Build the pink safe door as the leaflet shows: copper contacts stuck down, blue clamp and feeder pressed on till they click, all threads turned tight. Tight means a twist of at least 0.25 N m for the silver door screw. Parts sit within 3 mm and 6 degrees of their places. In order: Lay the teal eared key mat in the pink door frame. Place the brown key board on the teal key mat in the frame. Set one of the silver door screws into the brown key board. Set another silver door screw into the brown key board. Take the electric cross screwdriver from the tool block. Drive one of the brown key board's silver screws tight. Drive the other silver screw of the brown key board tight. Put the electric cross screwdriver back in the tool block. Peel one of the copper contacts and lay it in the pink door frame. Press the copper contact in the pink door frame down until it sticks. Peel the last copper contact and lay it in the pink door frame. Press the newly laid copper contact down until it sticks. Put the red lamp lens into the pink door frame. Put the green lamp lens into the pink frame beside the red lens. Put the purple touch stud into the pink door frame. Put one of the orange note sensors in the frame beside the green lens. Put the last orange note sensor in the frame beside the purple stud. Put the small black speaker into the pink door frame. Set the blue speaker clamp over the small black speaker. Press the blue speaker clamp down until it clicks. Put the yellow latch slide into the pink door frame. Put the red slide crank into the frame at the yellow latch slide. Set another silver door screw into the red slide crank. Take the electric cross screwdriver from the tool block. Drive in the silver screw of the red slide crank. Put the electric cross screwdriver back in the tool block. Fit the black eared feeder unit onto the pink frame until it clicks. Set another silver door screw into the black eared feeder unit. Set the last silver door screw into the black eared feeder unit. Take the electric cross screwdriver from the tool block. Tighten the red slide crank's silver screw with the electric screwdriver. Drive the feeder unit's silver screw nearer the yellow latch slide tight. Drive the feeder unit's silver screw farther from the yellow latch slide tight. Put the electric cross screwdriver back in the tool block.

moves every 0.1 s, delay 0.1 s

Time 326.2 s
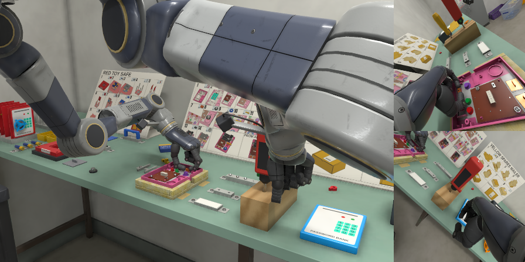C516 R541583401500600500542500591004t518533606i518561608m506544574r490540566l479539559e529515301 L494606495511599491411514543005t518468606i519441608m507455563r490457556l478458551e431564448

hold
Li500499501
hold
Lt499501500
hold
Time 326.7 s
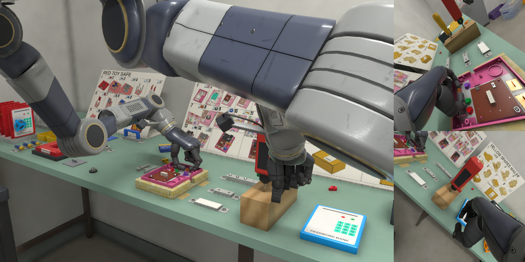C516 R541583401500600500542500591004t518533606i518561608m506544574r490540566l479539559e529515301 L494606495511599491411514543006t518469606i519441608m507455563r490457556l478458551e431564448

hold
hold
hold
hold
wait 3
L499498500
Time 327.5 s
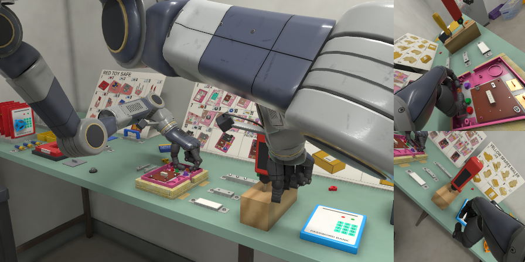C516 R541583401500600500542500591004t518533606i518561608m506544574r490540566l479539559e529515301 L494606495511599491411514543006t518469606i519441608m507455563r490457556l478458551e431564448

L499496500
L499493500
L499489499t500498500i499498499m500501503r500501502l500501502
L499482499i499499499m500500506r500501504
L499479500t500498500m500500506r500503505l501502506
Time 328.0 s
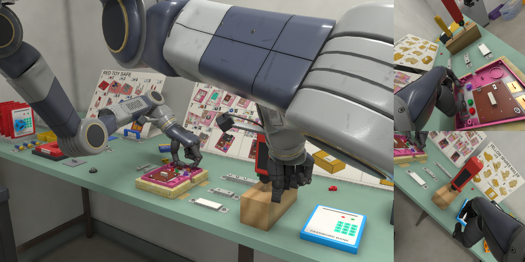C516 R541583401500600500542500591004t518533606i518561608m506544574r490540566l479539559e529515301 L494600495511599492411514543006t518468606i518439608m507456567r490459559l478459553e431564448

L499483500m499500506r500501506l501501503
L499490500t500499500m499501505r500500504l501502503
L499495500m500501504r500499503l501501503
Lm500500502r500500502
Lm500500501r500500502
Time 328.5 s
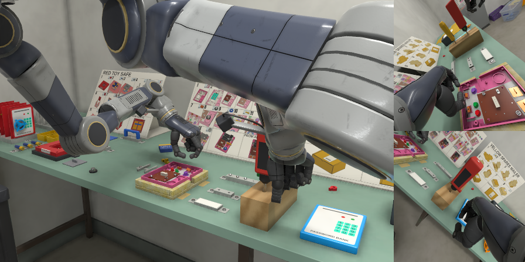C516 R541583401500600500542500591004t518533606i518561608m506544574r490540566l479539559e529515301 L494596495511599491411514543004t518467606i518439608m506456574r490460565l479461559e432563449

Ll500500501
Ll500500501
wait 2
L499503500497502501500t500501500
L500506501494503504500
L501508502492505506500
L502510502491506507500
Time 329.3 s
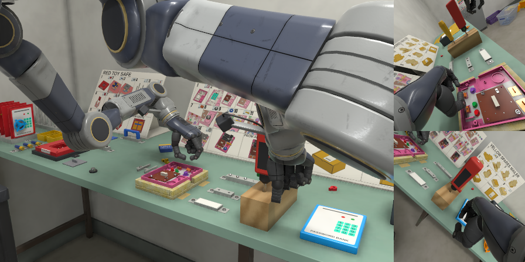C516 R541583401500600500542500591004t518533606i518561608m506544574r490540566l479539559e529515301 L494599496505598483412513546005t518468606i518439608m506457574r490459566l479461559e434560454

L501510502491506506500
L500509501493505505500
L499507500496503503500
L499506500
L499503500
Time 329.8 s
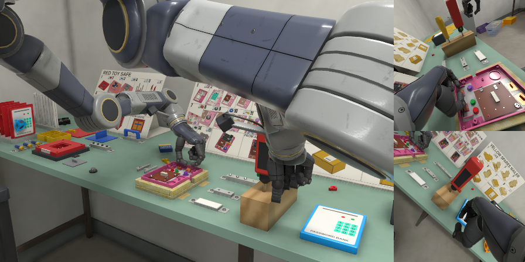C516 R541583402500600500542500591004t518533606i518561608m506544574r490540566l479539559e529515301 L495604496496596472415511551005t518468606i518439608m506457574r490459566l479461559e437552462

L499501500
hold
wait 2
L498501499
hold
L499501500
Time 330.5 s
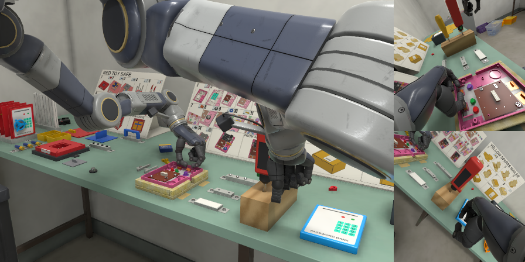C516 R541583401500600500542500591004t518533606i518561608m506544574r490540566l479539559e529515301 L495604496496596473415511551005t518468606i518439608m506457574r490459566l479461559e437552462

L499502500
L499503500
L499502499
L499501499
hold
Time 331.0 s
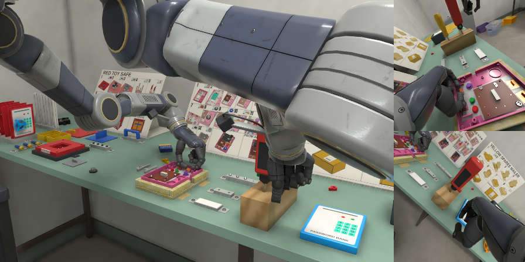C516 R541583402500600500542500591004t518533606i518561608m506544574r490540566l479539559e529515301 L495606496496596473415511551005t518468606i518439608m506457574r490459566l479461559e437552462

hold
hold
hold
Lt500495500i500505500
hold
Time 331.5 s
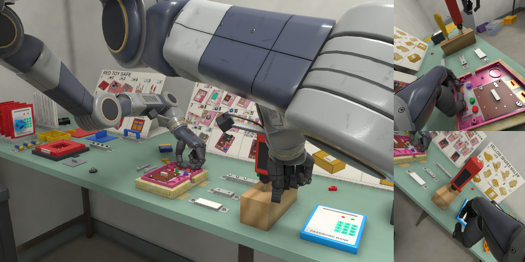C516 R541583401500600500542500591004t518533606i518561608m506544574r490540566l479539559e529515301 L495606496496596473415511551004t518467606i518440608m506457574r490459566l479461559e437552462

Li500505500
Lt500501499i500501499
Lt500499498i501504497m500500499r500500499l500499499
Lm500500497r500500497l501500497
Lt501497499l501500497
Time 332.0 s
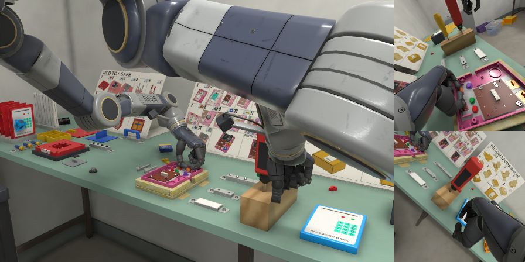C516 R541583402500600500542500591004t518533606i518561608m506544574r490540566l479539559e529515301 L495606496496596473415511551001t517466606i518442608m506457573r490459565l478461559e437552462

Lm500500497r500500497l501500497
Li500503499m500500497r500500497
Lm500500497l500499498
Lm500500497r500499498
hold
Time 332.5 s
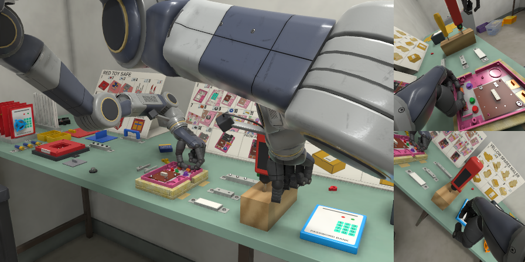C516 R541583401500600500542500591004t518533606i518561608m506544574r490540566l479539559e529515301 L495606496496596473415511551001t518466606i518443608m506456568r490459561l479460555e437552462

hold
L498499500
L498498500
L498497500501499499500
L498498499504498497500
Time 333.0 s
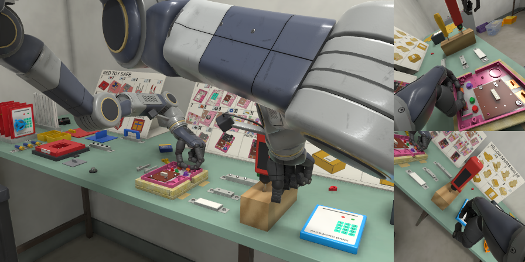C516 R541583402500600500542500591004t518533606i518561608m506544574r490540566l479539559e529515301 L495605496497597474414511550001t518466606i518443608m506457567r490459560l479460554e437552462

L498498498506498494500
L498498498507498493500
L498499499508497493500
L498499499508497493500
L498499499508497493500
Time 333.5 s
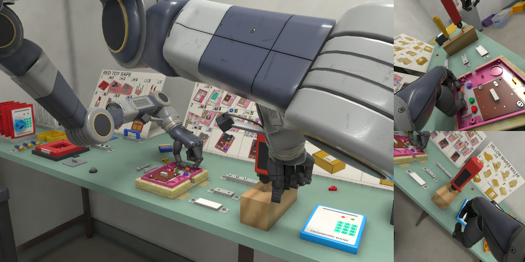C516 R541583401500600500542500591004t518533606i518561608m506544574r490540566l479539559e529515301 L495605496509599487414515548001t518466606i518443608m506457567r490459560l479460554e433561453

L498499500508497494500
L498500499507498494500
L498500499507498493500
L498500499508497493500
L498499499508497493500
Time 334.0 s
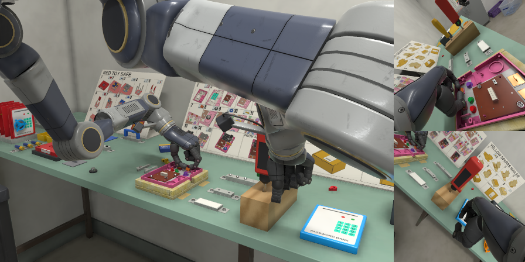C516 R541583402500600500542500591004t518533606i518561608m506544574r490540566l479539559e529515301 L495605496523597504413519546001t518466606i518443608m506457567r490459560l479460554e428567444

L498499499508497493500
L498499499507497493500
L498500499507497493500
L498500499508497493500
L498500499508498493500
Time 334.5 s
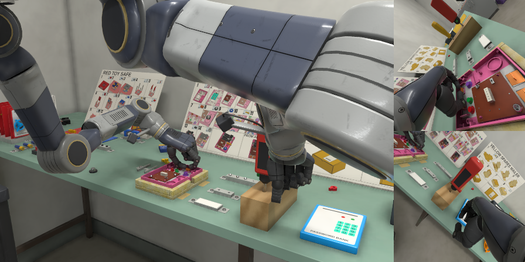C516 R541583401500600500542500591004t518533606i518561608m506544574r490540566l479539559e529515301 L495604497533593517413523544001t518466606i518443608m506457567r490459560l479460554e421572436

L498501499506498495500
hold
hold
hold
hold
hold
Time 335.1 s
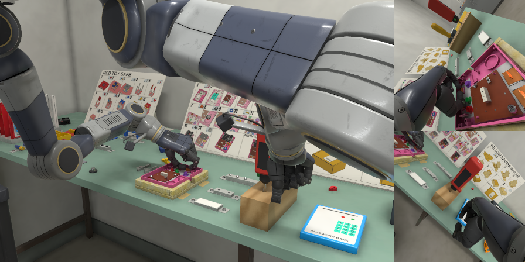C516 R541583402500600500542500591004t518533606i518561608m506544574r490540566l479539559e529515301 L495605497537590523414524544001t518466606i518443608m506457567r490459560l479460554e419573434

L500499500501500501500
L500499500502501502500
L500499500503501503500
L500499500503500504500
L500499499502500503500
hold
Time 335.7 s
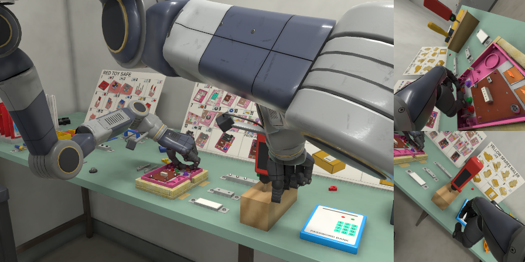C516 R541583401500600500542500591004t518533606i518561608m506544574r490540566l479539559e529515301 L495604497532591526413518546001t518466606i518443608m506457567r490459560l479460554e420573434

hold
L499500500
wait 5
L499500499
L499501499
hold
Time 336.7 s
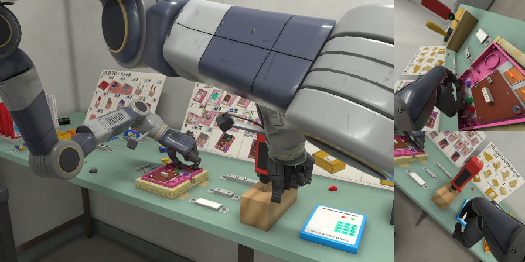C516 R541583401500600500542500591004t518533606i518561608m506544574r490540566l479539559e529515301 L495605497532591526413517546001t518466606i518443608m506457567r490459560l479460554e420573434

L498501500
hold
hold
hold
hold
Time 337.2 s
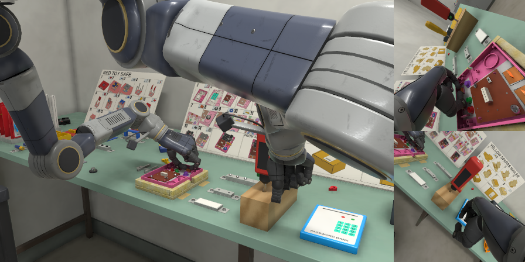C516 R541583401500600500542500591004t518533606i518561608m506544574r490540566l479539559e529515301 L495605497532591526413518546001t518466606i518443608m506457567r490459560l479460554e419573434

hold
Lt500498499i501502499
Lt500500501i500501500
Lt500502500i500498500
Lt500503500
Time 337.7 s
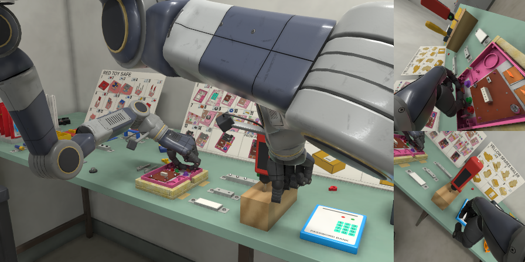C516 R541583401500600500542500591004t518533606i518561608m506544574r490540566l479539559e529515301 L495605497532591526413517546001t518466607i518443608m506457567r490459560l479460554e419573434

L499500500
hold
hold
hold
L499498500
L499496500
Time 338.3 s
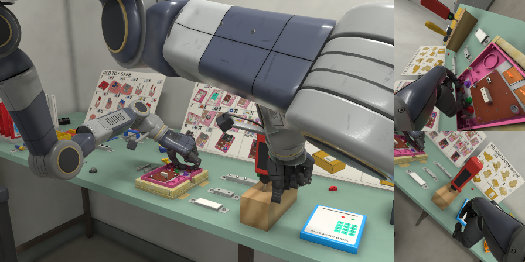C516 R541583401500600500542500591004t518533606i518561608m506544574r490540566l479539559e529515301 L495605497532591526413517546004t518468606i518441608m506457567r490459560l479460554e419573434

L500491500498498501500
L500487500495496504500t500499500i499498500m500500503r500500502l500500502
L500485501492494507500m500500505r500501504l500501503
L500485501490492508500i500499500m500500503r500501505l501502503
L501485501489492509500m500500502r500501503l501501503
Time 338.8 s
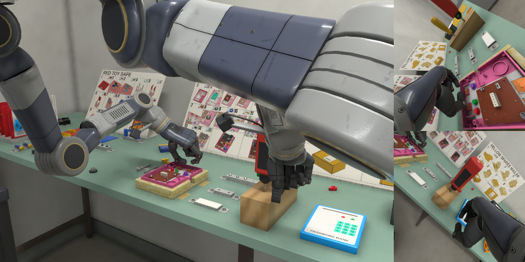C516 R541583401500600500542500591004t518533606i518561608m506544574r490540566l479539559e529515301 L495599497521596519408514536004t518467606i518439608m506457571r490460564l479461557e423571437

L501486501490492509500m500500502r500500502
L500490501493494507500e514492507
L499494500495497504500m500500502l500500501
Lm500500502
hold
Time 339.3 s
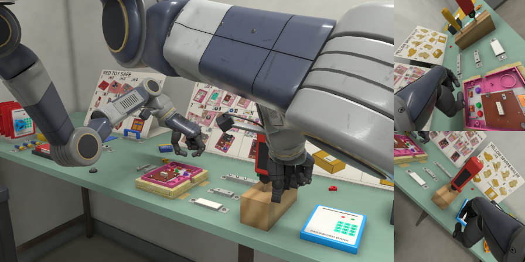C516 R541583401500600500542500591004t518533606i518561608m506544574r490540566l479539559e529515301 L495595497510599508404507526004t518467606i518439608m506457573r490460566l479461559e429568441

hold
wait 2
L489494502500497500500t500506501i499495499
L477489506499494501500
L463492510498492501500t500504500
L454498512498491501500i500498500
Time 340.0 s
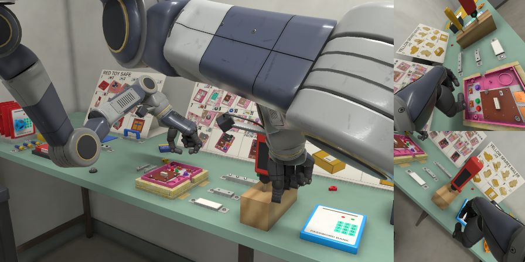C516 R541583401500600500542500591004t518533606i518561608m506544574r490540566l479539559e529515301 L489592499508599508402507521011t517472607i517435607m506457574r490460566l479461559e426569440

L450500513498491501500
L450500514498491501500
L450500514498490501500
L451500514498490501500
L451500513498491502500
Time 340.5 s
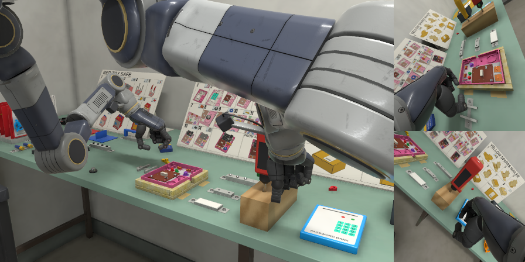C516 R541583402500600500542500591004t518533606i518561608m506544574r490540566l479539559e529515301 L459592507506600505400506500012t518473607i518433608m506457574r490460566l479461559e419572440

L450500513498491502500
L450500514498490502500e497499507
L450500514498490501500
L451500513498491501500
L451501513498490502500
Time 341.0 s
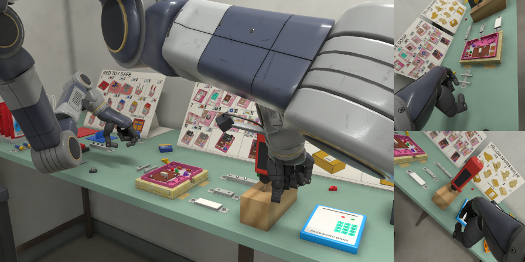C516 R541583402500600500542500591004t518533606i518561608m506544574r490540566l479539559e529515301 L435592514503600503401504484012t518473607i518433608m506457574r490460566l479461559e416571444

L452505513498490502500
L456509512499491501500
L469511508499493501500
L484510504499496501500
L494506501500498501500
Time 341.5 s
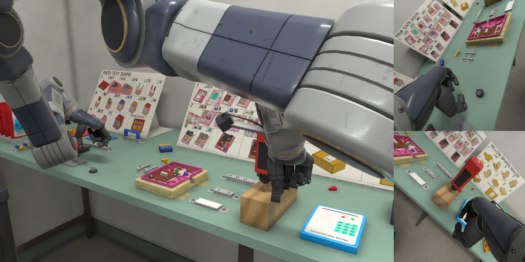C516 R541583402500600500542500591004t518533606i518561608m506544574r490540566l479539559e529515301 L414596520501600500405501469012t518473607i518433608m506457574r490460566l479461559e412570449

L498502500
hold
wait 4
L500500499
hold
hold
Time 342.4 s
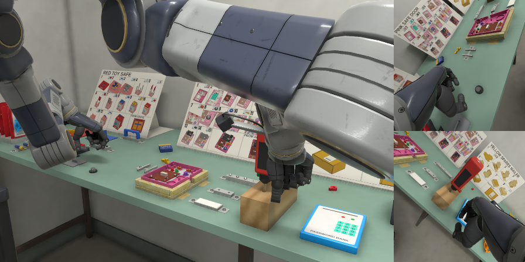C516 R541583402500600500542500591004t518533606i518561608m506544574r490540566l479539559e529515301 L413598520500600500405500468012t518473607i518433608m506457574r490460566l479461559e412570449

hold
L502506490
L505514482
L506519480
L505520483
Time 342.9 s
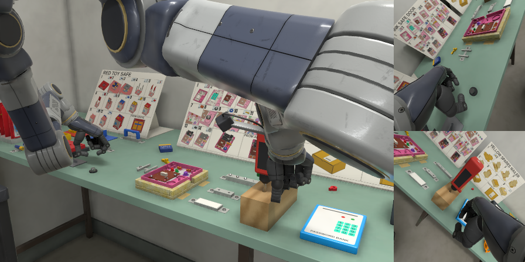C516 R541583402500600500542500591004t518533606i518561608m506544574r490540566l479539559e529515301 L415603514500600500405500468012t518473607i518433608m506457574r490460566l479461559e411573441

L503517490
L501514496
L500509499
L499505500
hold
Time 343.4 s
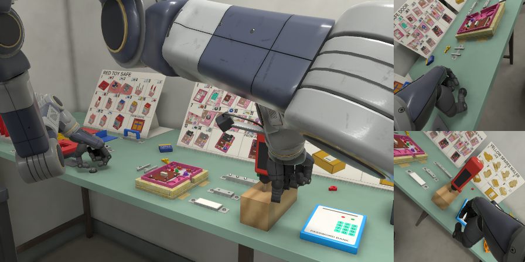C516 R541583402500600500542500591004t518533606i518561608m506544574r490540566l479539559e529515301 L416610512500600500405500468012t518473607i518433608m506457574r490460566l479461559e410575436

hold
hold
L499501500
L499502500
L499502500
L499502499
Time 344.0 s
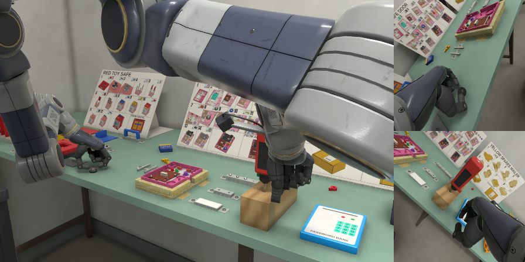C516 R541583402500600500542500591004t518533606i518561608m506544574r490540566l479539559e529515301 L416610512500600500405500468012t518473607i518433608m506457574r490460566l479461559e410575436

hold
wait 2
Lt500495500i500505500
hold
Li501505500
Lt500498500i501505500
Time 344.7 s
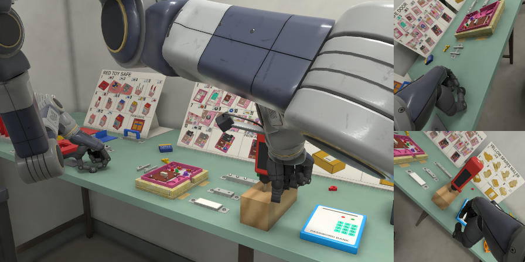C516 R541583402500600500542500591004t518533606i518561608m506544574r490540566l479539559e529515301 L416611512500600500405500468006t518468607i518437608m506457574r490460566l479461559e410575436

Li501505500
Lt500498500i500505500
L499500500t500497500i500505500
Lt500500499i500501499
Lt501497497i501504497m500500498r500500498l500499498
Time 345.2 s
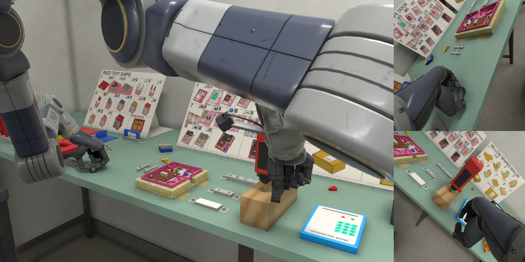C516 R541583402500600500542500591004t518533606i518561608m506544574r490540566l479539559e529515301 L416611512500600500405500468002t517467607i518442609m506457574r490460566l479461559e410575436

Lt501494496i501506496m500500497r500500497l501500497
Lm500500497l501500497
Lt500493497i501507497m500500497r500500497l501499497
Lm500500497r500500497l501500497
Lm500500497r500500497l500500498
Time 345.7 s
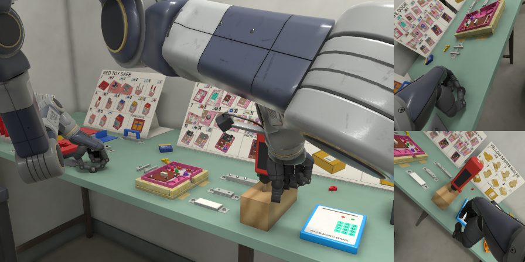C516 R541583402500600500542500591004t518533606i518561608m506544574r490540566l479539559e529515301 L416611512500600500405500467002t518467607i518442608m506457570r490460562l479461555e410575436

Li502507496m500500497r500500497l500500498
hold
Lm500500497r500499497l500499498
hold
L499499499
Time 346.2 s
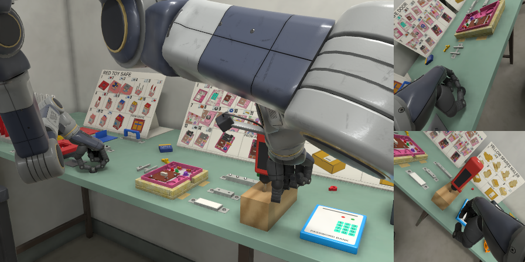C516 R541583402500600500542500591004t518533606i518561608m506544574r490540566l479539559e529515301 L416611512500600500405500467002t518467607i520442608m507457565r491459558l479460552e410575436

Li500507496m500499498r499499499l500499499
L499498500
L499497500
L499496500m500499499r500498499l500499500
L500492499
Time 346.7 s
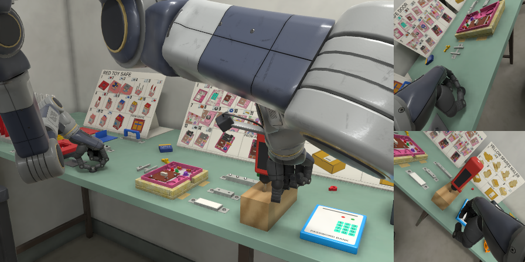C516 R541583402500600500542500591004t518533606i518561608m506544574r490540566l479539559e529515301 L416610512500600500405500467003t518467607i518442608m507456563r490458556l478459551e410575436

L500485499
L501477498500499500500
L505468496500497500500
L514467491500495500500e506500496
L526473484500491500500
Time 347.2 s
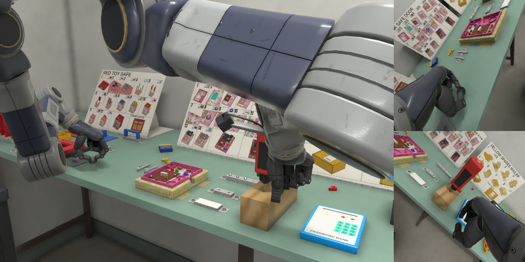C516 R541583402500600500542500591004t518533606i518561608m506544574r490540566l479539559e529515301 L418598511500600500407500465003t518467607i518442608m506455562r490457556l478458551e411574437

L535483478500489500500
L540493475500489499500
L542499474500489499500
L542501475500489499500
L542500475500489499500
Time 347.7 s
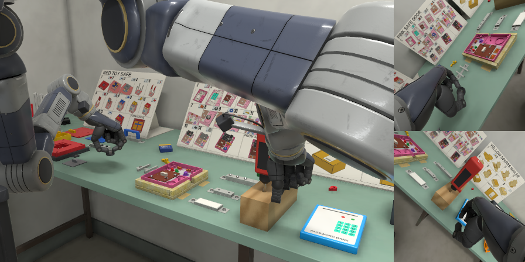C516 R541583401500600500542500591004t518533606i518561608m506544574r490540566l479539559e529515301 L439592498500600500415500447003t518467607i518442608m506455562r490457556l478458551e402577419

L542500474499488499500
L542501474500488500500
L542501474500489500500
L542500474500489499500
L542500475500488499500
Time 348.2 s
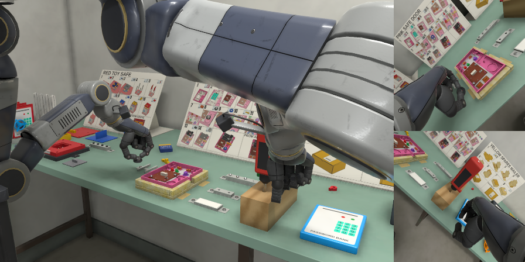C516 R541583402500600500542500591004t518533606i518561608m506544574r490540566l479539559e529515301 L464593483500600500430500429003t518467607i518442608m506455562r490457556l478458551e396577417

L541502475500489499500
L539504476500490499500
L529508482500492500500
L514514491
L503516497500498499500
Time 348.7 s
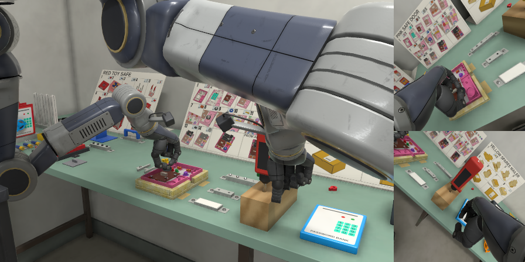C516 R541583401500600500542500591004t518533606i518561608m506544574r490540566l479539559e529515301 L482597473500600501442500419003t518467607i518442608m506455562r490457556l478458551e401577420

L498514499
L498509500
L499504500
hold
hold
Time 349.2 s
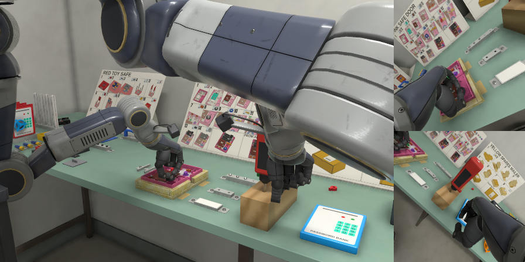C516 R541583401500600500542500591004t518533606i518561608m506544574r490540566l479539559e529515301 L482601472500600500443501418003t518467607i518442608m506455562r490457556l478458551e399577420

hold
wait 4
L499502500
L500504500499500500500
L500505500
L500504500
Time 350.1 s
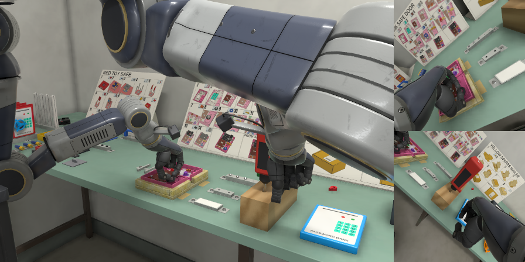C516 R541583401500600500542500591004t518533606i518561608m506544574r490540566l479539559e529515301 L482603472500600500443500418003t518467607i518442608m506455562r490457556l478458551e400577420

hold
hold
hold
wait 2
L498500500t499493496
hold
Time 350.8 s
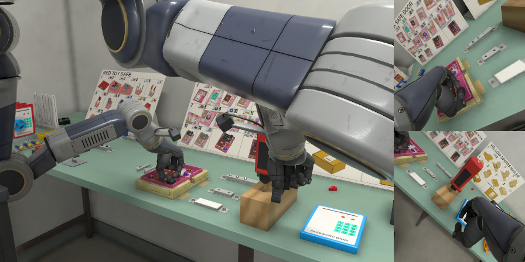C516 R541583401500600500542500591004t518533606i518561608m506544574r490540566l479539559e529515301 L482603472500600500443500418003t518467607i518442608m506455562r490457556l478458551e399577420

hold
L499499500
hold
hold
L499499500500500501500
hold
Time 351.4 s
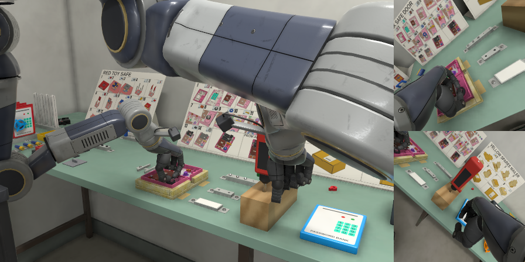C516 R541583401500600500542500591004t518533606i518561608m506544574r490540566l479539559e529515301 L482603473500600499443500418003t517467607i518442608m506455562r490457556l478458551e400577420

hold
hold
hold
L499500499500501499500
L499501499
hold
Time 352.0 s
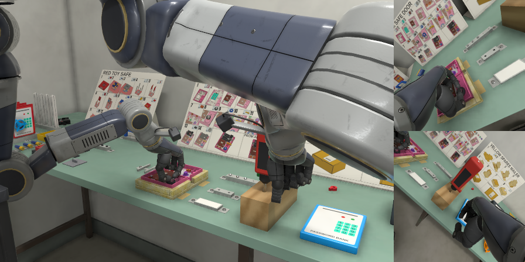C516 R541583401500600500542500591004t518533606i518561608m506544574r490540566l479539559e529515301 L482604472500600499442500418003t517467607i518442608m506455562r490457556l478458551e399577420

L499500500
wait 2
L499500500
L499501500501499499500
hold
L498502499
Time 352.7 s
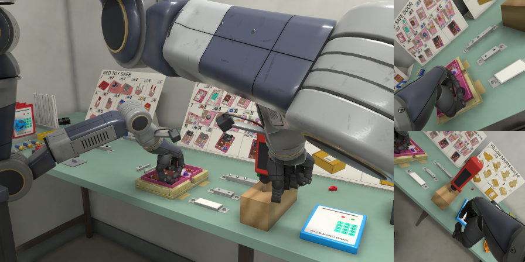C516 R541583401500600500542500591004t518533606i518561608m506544574r490540566l479539559e529515301 L482604473501600500443501418003t517467607i518442608m506455562r490457556l478458551e399577420

L499502500
L499502500
L499501500
L498501500
hold
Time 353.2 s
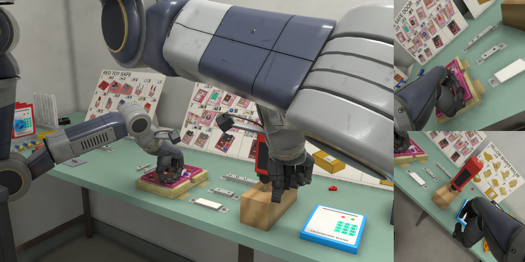C516 R541583401500600500542500591004t518533606i518561608m506544574r490540566l479539559e529515301 L482605473501600500443501418003t517467607i518442608m506455562r490457556l478458551e398577419

hold
hold
Lt501497498i501504498
Lt500500501i500501500
Lt500502500i500498500
Lt500503500i500497500
